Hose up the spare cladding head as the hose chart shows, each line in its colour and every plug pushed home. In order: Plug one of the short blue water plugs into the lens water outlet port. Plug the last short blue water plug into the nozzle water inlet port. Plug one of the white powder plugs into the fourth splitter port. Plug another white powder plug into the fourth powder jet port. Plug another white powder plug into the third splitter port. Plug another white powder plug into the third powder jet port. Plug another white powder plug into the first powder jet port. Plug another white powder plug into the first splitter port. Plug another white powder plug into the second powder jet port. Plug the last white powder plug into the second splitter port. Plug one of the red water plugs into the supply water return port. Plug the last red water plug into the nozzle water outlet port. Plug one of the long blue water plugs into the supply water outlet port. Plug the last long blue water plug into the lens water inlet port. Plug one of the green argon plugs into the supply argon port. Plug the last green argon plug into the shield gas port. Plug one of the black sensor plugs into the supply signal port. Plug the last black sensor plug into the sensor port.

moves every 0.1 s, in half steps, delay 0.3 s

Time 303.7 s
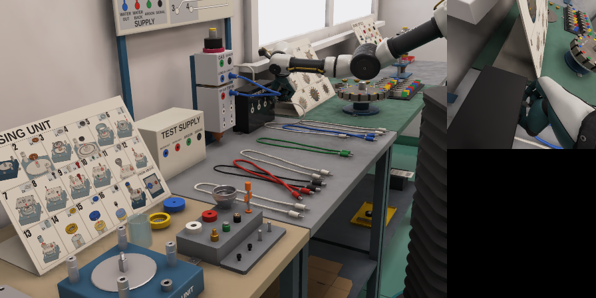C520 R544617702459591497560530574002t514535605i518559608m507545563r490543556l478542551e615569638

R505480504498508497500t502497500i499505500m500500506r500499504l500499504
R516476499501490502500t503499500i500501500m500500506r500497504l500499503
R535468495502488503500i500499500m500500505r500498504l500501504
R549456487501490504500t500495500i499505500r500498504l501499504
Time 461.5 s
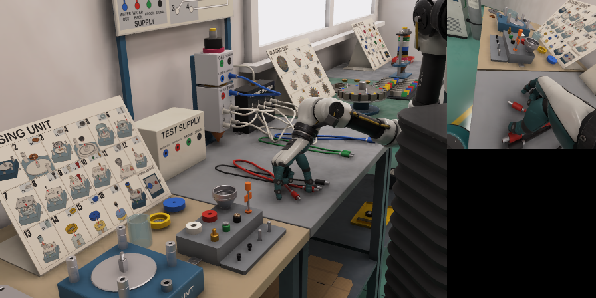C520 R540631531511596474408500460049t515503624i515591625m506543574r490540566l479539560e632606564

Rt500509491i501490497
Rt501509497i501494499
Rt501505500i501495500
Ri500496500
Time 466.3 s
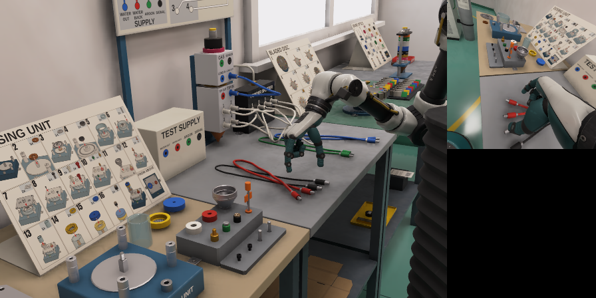C520 R547615535509596474405501468050t515502624i515591625m506543574r490540566l479539559e636603574

hold
hold
R485482503
R473470506
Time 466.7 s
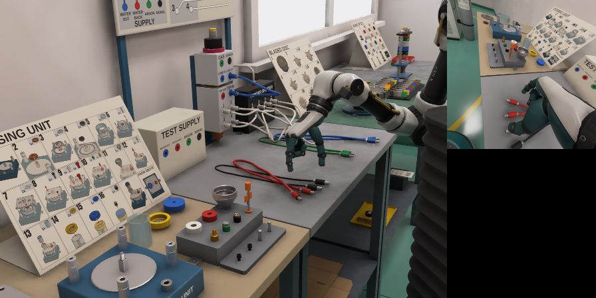C520 R548614535509596474405500468050t515502624i515591625m506543574r490540566l479539559e636603574

R467486505
R467512501497502499500
R478536493
R495552489
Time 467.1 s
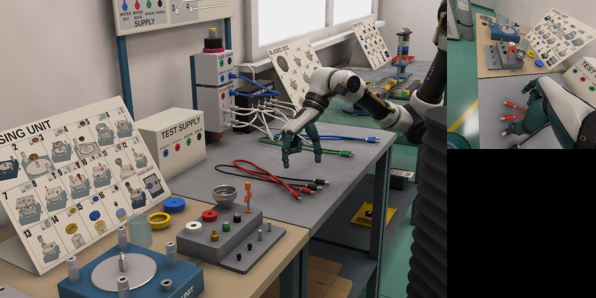C520 R545611536509596474405500468050t515502624i515591625m506543574r490540566l479539559e632602575

R505546489
R506528491
R504510495
R502502499
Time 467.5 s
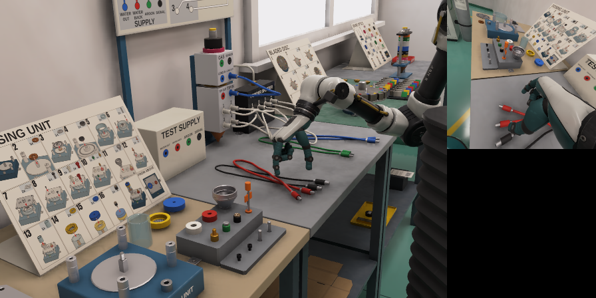C520 R540618535509596473405500469050t515502624i515591625m506543574r490540566l479539559e631603571

hold
hold
R486510486492490496500
R472522473483478492500
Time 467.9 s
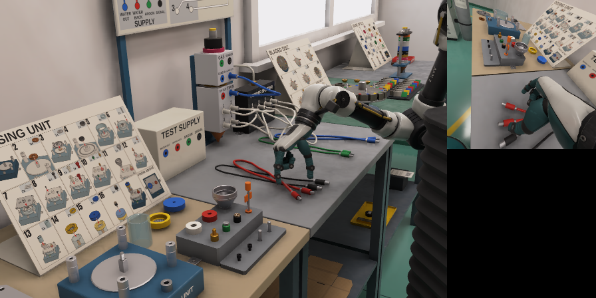C520 R541623534509596473405500469050t515502624i515591625m506543574r490540566l479539559e633604569

R467524472480476492500
R473520477484480494500
R484518484491488497500
R497514492
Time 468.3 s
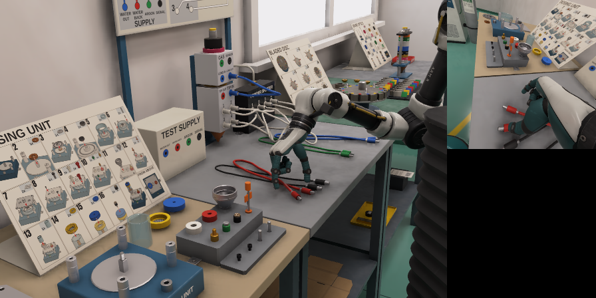C520 R538625531514594468408501461050t515502624i515591625m506543574r490540566l479539559e629603570

R503510498
R503508501
R503504501
R507500500
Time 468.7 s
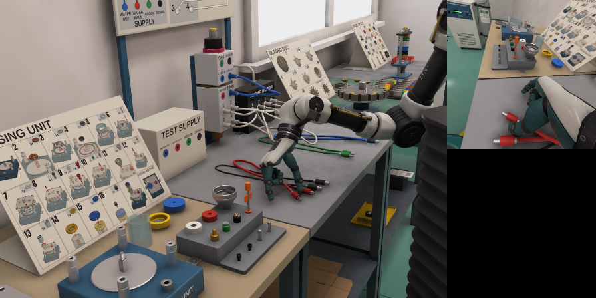C520 R534630528521590463412501453050t515502624i515591625m506543574r490540566l479539559e623602569

R516498506
R524498510
R528496513
R528496513
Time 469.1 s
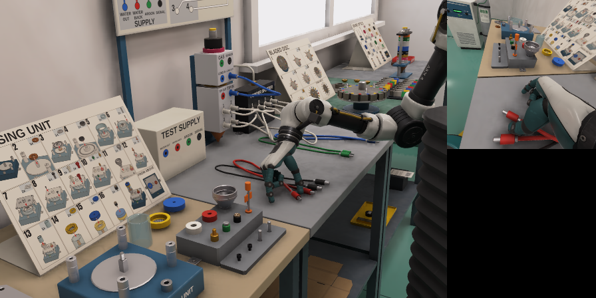C520 R535632528521590463412500453050t515502624i515591625m506543574r490540566l479539559e624602569

hold
R504496499
hold
hold
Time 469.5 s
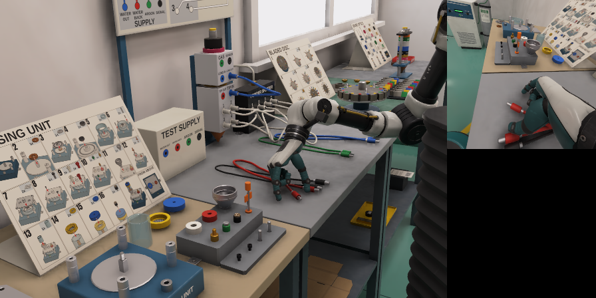C520 R540632531520590463412500453050t515503624i515591625m506543574r490540566l479539559e629602574

R499496498
hold
hold
R502498499
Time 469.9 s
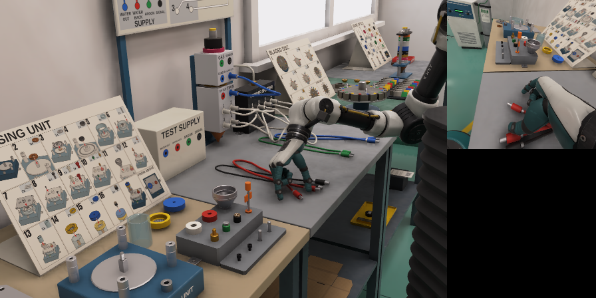C520 R541631531520590463412500453050t515503624i515591625m506543574r490540566l479539559e629602575

hold
R506498501500498500500
R511498505t500501499i500497498
R509496503500498500500t501507494i501489485
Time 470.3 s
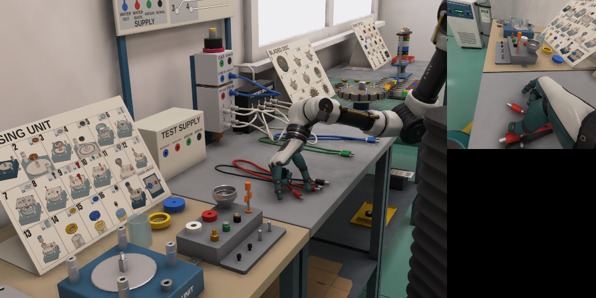C520 R540631531520590462412500453050t515503624i515591625m506543574r490540566l479539559e629601575

Rt501512485i501488482
Rt500510484i501491486
Rt500509488i501490495
Rt500510495i501489500
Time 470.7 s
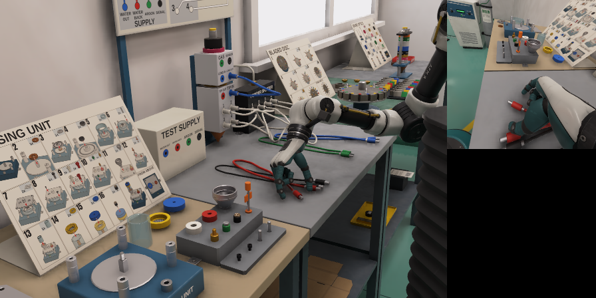C520 R542631532521590463412500452044t516506623i515585621m506543574r490540566l479539559e630601577

Rt501510498i501495500
Rt500503500i500496500
Ri500498500
Rt500499500
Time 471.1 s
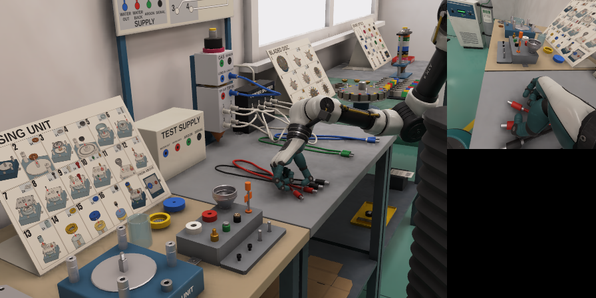C520 R542631532521590463413500452022t516520607i517570608m506543574r490540566l479539559e630601577

Rt501503500
Rt500500499i500499499
Rt501504499i501495498m500500498r500500499l500500499
R502500496t500501500i500498500m500501500r499500500l501500500
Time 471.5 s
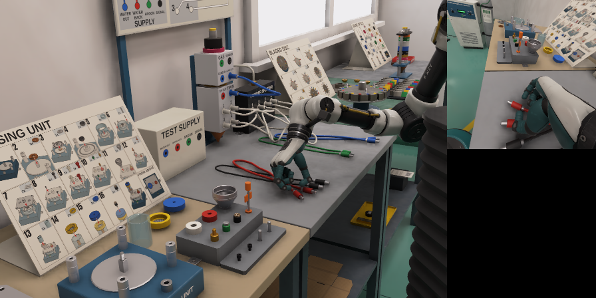C520 R542631532521590463413500452017t516523607i517567608m506543574r490540566l479539559e630601577

R504502492t500504499i500496499m500500499r500500499l500500499
R504508492t500501501i499503501m500500501r500500501l500500501
R504514492
R504516492t500499501
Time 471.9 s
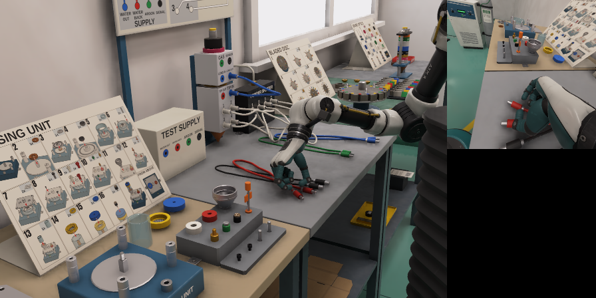C520 R542631532521590463413500452012t517527606i518564607m506543573r490540565l479539559e630601576

R504512495i500501500
R503512498
Rt499499500
R505510497
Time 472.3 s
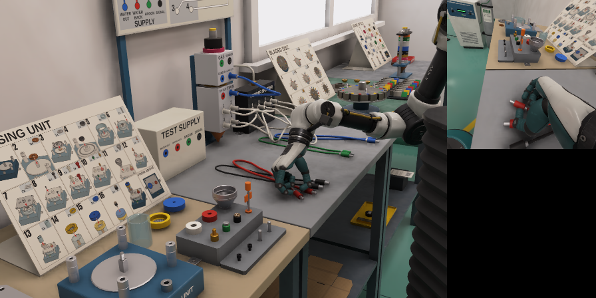C520 R542634531521590463413500452012t518528606i517567608m506543574r490540566l478539560e631602574

R505510497498500501500
Rt498499501
hold
R504506499
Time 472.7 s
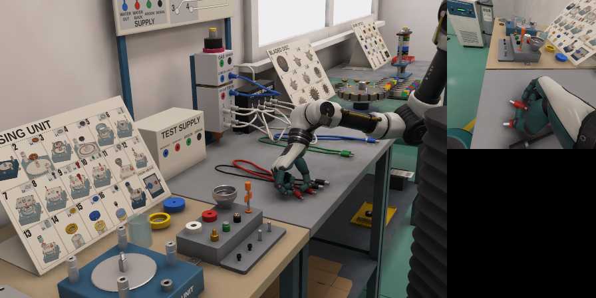C520 R542634531521591463413501451013t518528606i517567608m506543574r490540566l478539560e630602573

R497486507t497499501
R491458516
R491440523t499500501
R499444527t501501500
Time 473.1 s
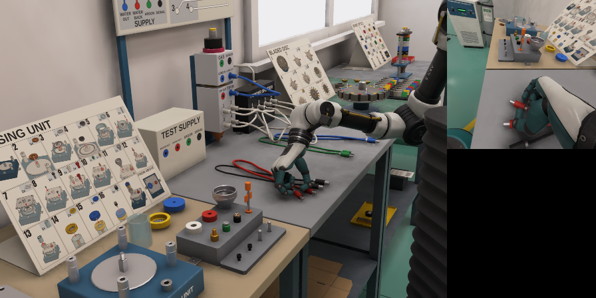C520 R542634531522590463413501451013t518527606i517567608m506543574r490540566l478539560e630602574

R505464518
R503486505
Rt501500500
hold
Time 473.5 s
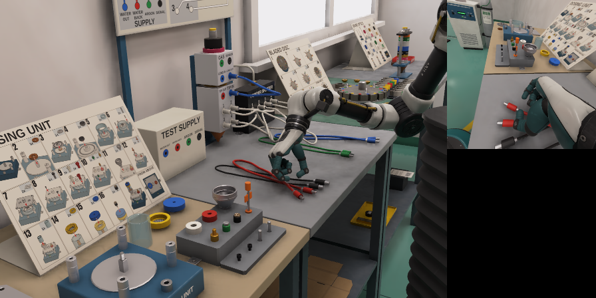C520 R541625536521590463413500451013t516527607i517567608m506543574r490540566l478539560e628598583

hold
Rt500498503i499503505
Rt501489512i498514514
Rt500474517i498528516
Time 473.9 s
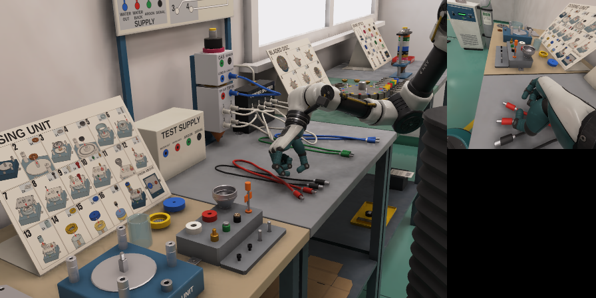C520 R541623536521590462413500451013t517527607i517567608m506543574r490540566l478539560e628597585

Rt498467512i499531509
Rt498474504i500519502
Rt498487500i500510499
Rt499494499
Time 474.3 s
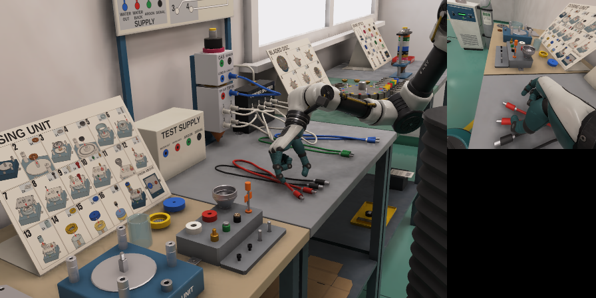C520 R541623536521590462413500451043t518509622i515590624m506543574r490540566l478539560e628597585

hold
hold
R490488507t500508501i500496501
R477478516503498501500t500516501i500489501
R468468524t500515501i500485501
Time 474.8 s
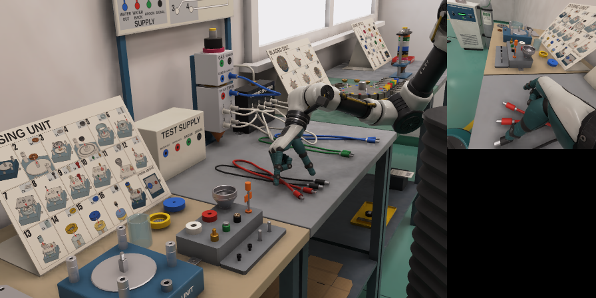C520 R541623536521590462413500451071t515488623i515605624m506543574r490540566l478539560e628597585

R463464527t500512500i500487500
R470468523t500513500i500487500
R481476515t500514500i500487500
R493486507t500512500i500487500
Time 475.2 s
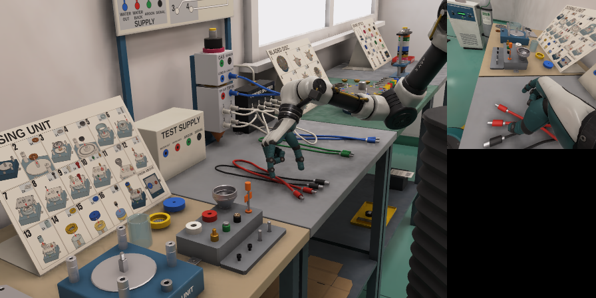C520 R536618541521591464413500451049t515504624i515592625m506543574r490540566l478539560e623594587

Rt500510500i500488500
Rt500501500i501496500
Rt501515496i502483496m500500498r500500498l500500498
Rt500503500i500497500m500501500r500500499l501500500
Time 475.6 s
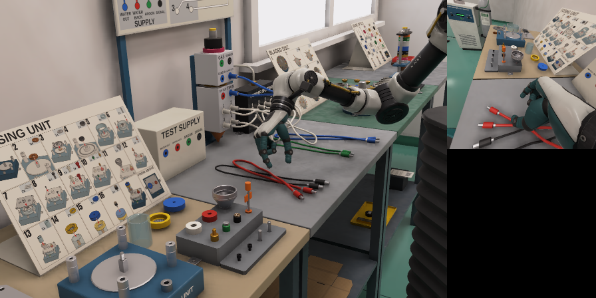C520 R532615544521591464413500451026t515519625i515575625m506543574r490540566l478539560e618591590

Rt501511498i501489498m500500499r500500499l501500499
Rt499496501i499504501m500500501r500500501l500500501 B498501500
Rt499496501i499505501 B492508500
B483518500
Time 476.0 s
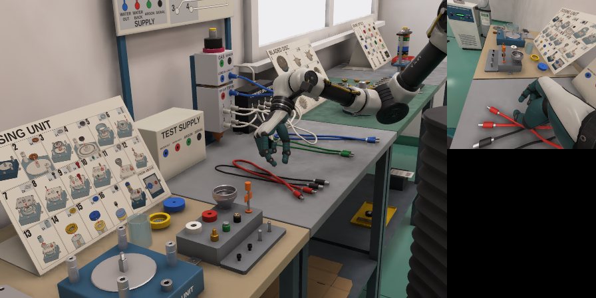C520 R532615544521591464413500451010t516528623i516563623m506543573r490540565l479539559e618591590

B475525501
B474526501
B479521501
B489511500
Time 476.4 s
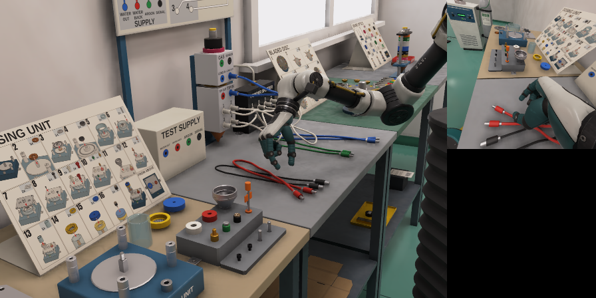C520 R537615540522591463413501451017t515525624i515569625m506543574r490540566l478539560e623591588

hold
hold
hold
hold
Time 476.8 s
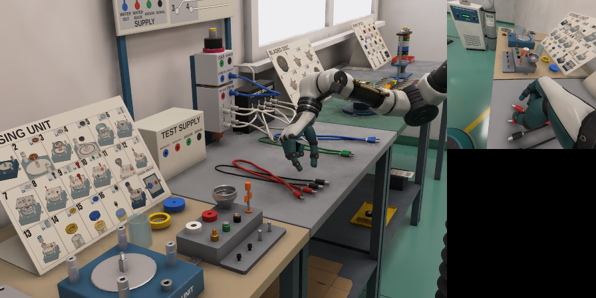C520 R548614533521591464413500450017t515524624i515569625m506543574r490540566l478539560e633591581

hold
hold
hold
hold
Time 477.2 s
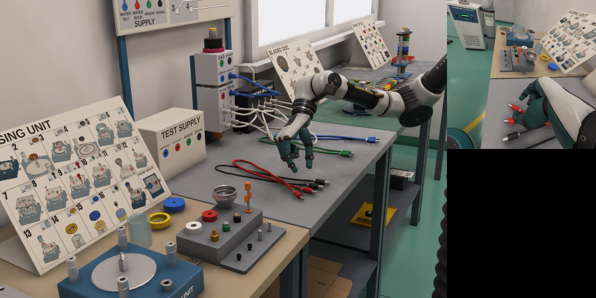C520 R546615535521591464413501450017t515524624i515569625m506543574r490540566l478539560e632591581

hold
R489482509
R479472519
R473486521500502500500
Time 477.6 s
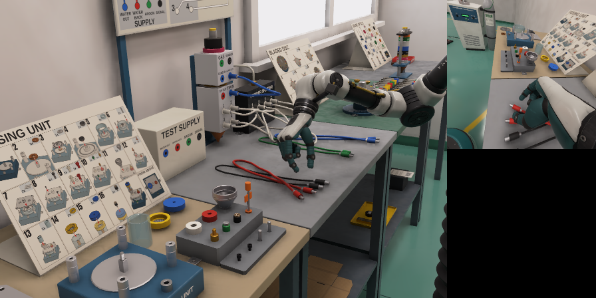C520 R546615534521591464413500450017t515524624i515569625m506543574r490540566l478539560e633591581

R474512515497502499500
R487534502
R502548489
R509542484
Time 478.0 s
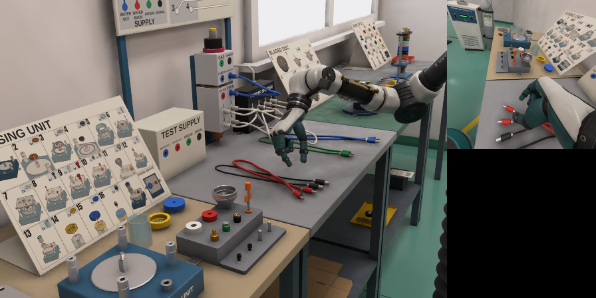C520 R542612538521591464413501451017t515524624i515569625m506543574r490540566l478539560e629588582

R508528490
R504512495
hold
hold
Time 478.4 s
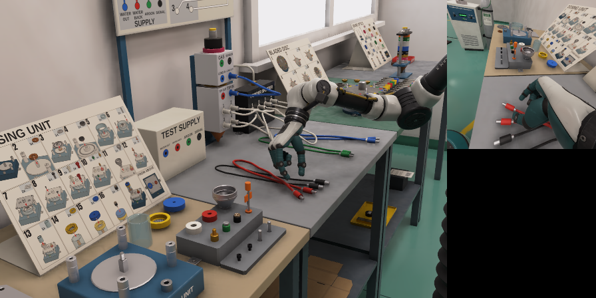C520 R541622537521590462413500451017t515524624i515569625m506543574r490540566l478539560e629591578

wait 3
R503496498
hold
R503496501
hold
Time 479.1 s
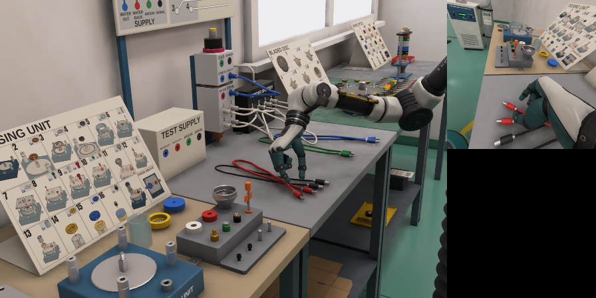C520 R541623536521590462413500451017t515524624i515569625m506543574r490540566l478539560e630592577

hold
R503502491501502502500t500502500
R503508483501504502500t501506499i501496499l501500499
R504512481503506501500t500502500i500498500l501500500
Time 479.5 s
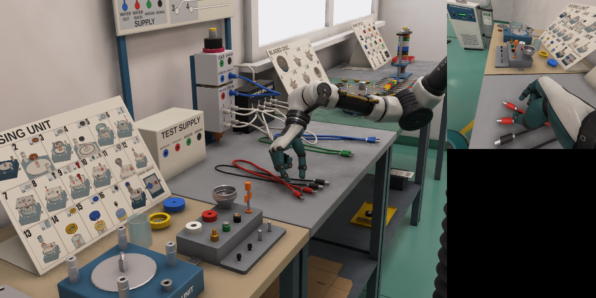C520 R541623537521590462413500451017t515524624i515569625m506543574r490540566l478539560e630592577

R505512479503506501500t500506499i500495499r500500499l500500499
R505512479501504502500t501510498i501491498m500500497r500500497l500500498
R504512481501504502500t500498500i500501500m500500501r500500501l500500501
R502512489i499504501m500500501r500500501l500500501
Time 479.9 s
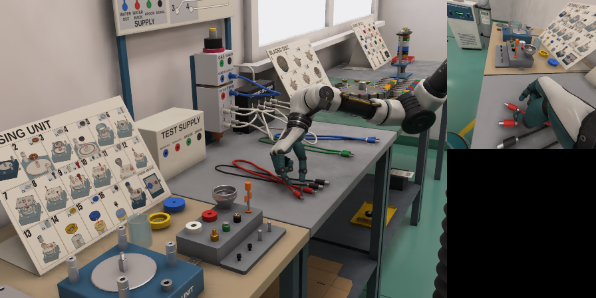C520 R541624535520591463412500453013t515527624i516567625m506543574r490540566l479539559e631594574

R502512496
R502512499
R502510499
R502506499
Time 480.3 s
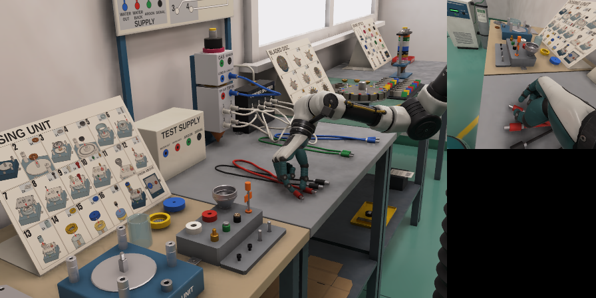C520 R542628531518591463410500456010t515529624i516565625m507543574r490540566l479539560e633597569

R502504499501500502500
R502502496
R502502496
R502500499
